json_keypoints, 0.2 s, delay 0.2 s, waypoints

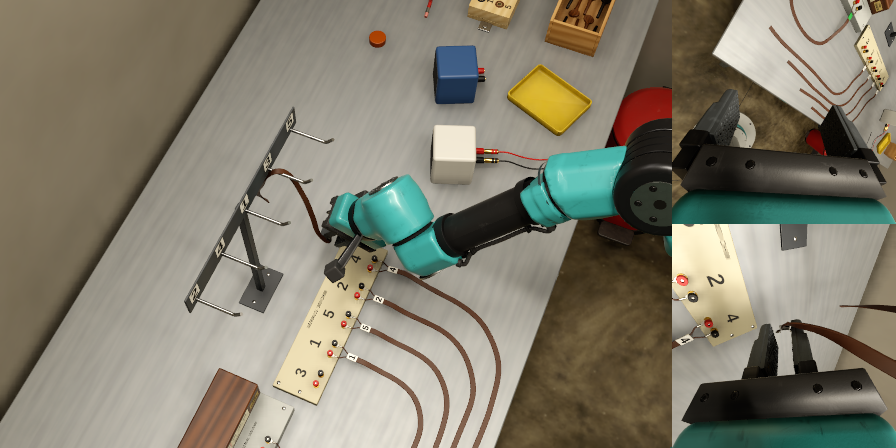R 641 -620 117, 47 -28 -84, 77 -33 54, 19. L 552 -5 188, 42 -42 -81, -10 -90 41, 94. Camera 681 45 1439, -3 -46 -89, -99 12 -3
{"right": {"points": [585.0, -586.5, 218.0, 626.0, -613.7, 106.8, 656.0, -626.6, 127.9]}, "left": {"points": [501.9, 45.2, 285.1, 546.9, -56.2, 212.1, 558.1, 46.9, 164.8]}}

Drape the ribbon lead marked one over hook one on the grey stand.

{"right": {"points": [577.4, -582.1, 219.2, 615.0, -607.8, 105.6, 652.1, -623.8, 131.7]}, "left": {"points": [501.9, 45.3, 285.2, 546.9, -56.1, 212.1, 558.1, 47.0, 164.8]}}
